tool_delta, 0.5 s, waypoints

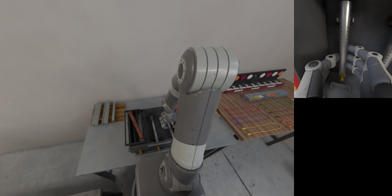R 181 739 422, 15 98 8, -97 17 -17, 18, tips 0 -21 175, 30 20 177, 0 20 178, -30 20 177. Base. Camera 788, 0 72 70, 100 0 0

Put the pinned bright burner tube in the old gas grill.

R502500507500500500486t500517493i500489496m500487495r500492497 B500500500
